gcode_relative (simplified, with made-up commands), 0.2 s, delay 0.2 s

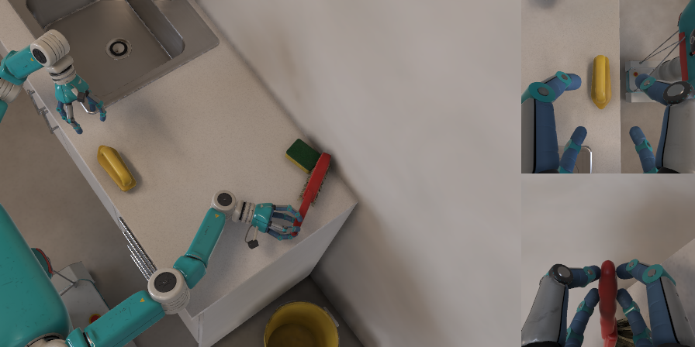R 774 -317 71, 65 -76 -6, 48 46 -74, 27, tips 0 -19 122, 21 0 122, 0 21 122, -20 0 122. L 441 199 249, 0 -52 -85, -70 -60 38, 80, tips 0 47 123, 46 0 123, 0 -46 123, -47 0 123. Camera 222 -621 1775, 30 26 -92, 80 -59 9

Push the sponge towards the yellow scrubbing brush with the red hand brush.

T1 G91 G1 X4.7 Y7.4 Z-0.4 A-0.2 B0.0 C2.5 S11.8
T1 M100 (ring) 0.0 0.0 -1.0
